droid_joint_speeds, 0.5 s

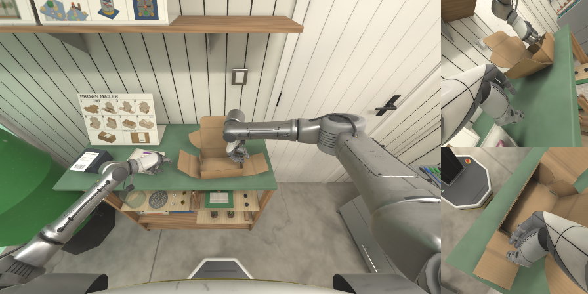R joints 70 32 -83 92 75 -82 -17, 605 -121 85, -1 -69 -72, -3 72 -69, 14, tips 16 35 134, 25 66 135, 7 66 135, -11 66 131. L joints 4 46 -17 110 74 -39 -42, 574 280 52, 35 -26 -90, -52 74 -42, 25, tips 14 -22 134, 17 -79 135, 7 -47 80, -11 -44 71. Torso joints 859. Base. Head 0 48. Camera 133 2 696, 67 0 -74, 0 -100 0

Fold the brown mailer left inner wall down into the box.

[0.00, 0.00, 0.00, 0.00, 0.00, 0.00, 0.00, 0.81, 0.000, 0.000, 0.000, 0.000, 0.000, 0.000, 0.000, 0.000, 0.000, 0.000, 0.000, 0.000, 0.06, -0.10, -0.08, 0.06, -0.22, -0.03, 0.17, 0.76, 0.000, 0.000, 0.000, 0.000, 0.000, 0.000, 0.000, 0.000, 0.000, 0.000, 0.000, 0.000, 0.000, 0.000, 0.000, 0.000, 0.00, 0.00]
